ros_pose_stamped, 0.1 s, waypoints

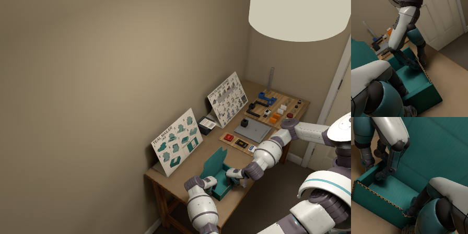R 545 114 20, 0 0 -100, 100 2 0, 0, tips 22 47 152, 32 64 154, 6 65 152. L 607 252 33, 1 -8 -100, -5 100 -8, 0, tips 23 -52 152, 24 -75 152, 9 -56 79. Base. Camera 35 973 1493, 56 -49 -66, -71 -70 -8
right_pose: {position: {x: 0.5452, y: 0.1136, z: 0.0201}, orientation: {x: -0.701, y: -0.713, z: -0.002, w: 0.000}}
right_gripper: {position: 0.0000}
right_thumb: {thumb_x: 0.0218, thumb_y: 0.0473, thumb_z: 0.1523}
right_index: {index_x: 0.0325, index_y: 0.0637, index_z: 0.1544}
right_middle: {middle_x: 0.0055, middle_y: 0.0650, middle_z: 0.1523}
left_pose: {position: {x: 0.6071, y: 0.2519, z: 0.0333}, orientation: {x: -0.023, y: 0.999, z: -0.039, w: 0.004}}
left_gripper: {position: 0.0000}
left_thumb: {thumb_x: 0.0231, thumb_y: -0.0517, thumb_z: 0.1515}
left_index: {index_x: 0.0241, index_y: -0.0751, index_z: 0.1520}
left_middle: {middle_x: 0.0088, middle_y: -0.0562, middle_z: 0.0785}
base: {forward: 0.0000, left: 0.0000, turn_left: 0.000}

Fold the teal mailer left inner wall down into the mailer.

right_pose: {position: {x: 0.5445, y: 0.1156, z: 0.0136}, orientation: {x: -0.701, y: -0.713, z: -0.003, w: 0.001}}
right_gripper: {position: 0.0006}
right_thumb: {thumb_x: 0.0259, thumb_y: 0.0783, thumb_z: 0.1384}
right_index: {index_x: 0.0281, index_y: 0.0429, index_z: 0.1443}
right_middle: {middle_x: 0.0061, middle_y: 0.0583, middle_z: 0.1487}
left_pose: {position: {x: 0.6052, y: 0.2511, z: 0.0327}, orientation: {x: -0.019, y: 0.993, z: -0.113, w: 0.006}}
left_thumb: {thumb_x: 0.0296, thumb_y: -0.0803, thumb_z: 0.1382}
left_index: {index_x: 0.0270, index_y: -0.0574, index_z: 0.1452}
left_middle: {middle_x: 0.0088, middle_y: -0.0557, middle_z: 0.0791}
base: {forward: 0.0000, left: 0.0000, turn_left: 0.001}
